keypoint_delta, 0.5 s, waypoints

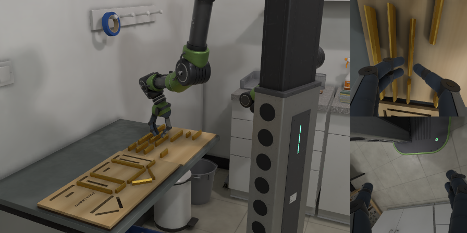R 432 680 1597, 19 96 -20, -65 28 70, 126, tips 0 -75 146, 12 74 147, -12 74 147. L -75 623 1612, -10 99 4, 87 11 -49, 15, tips 0 17 146, 12 -16 147, -12 -15 146. Base. Camera 1484, 0 32 95, 100 1 0

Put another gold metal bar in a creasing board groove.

R500500500i500500500m500500500 L504502512499500505506501498t500500499i500500500m500500500 B500500500
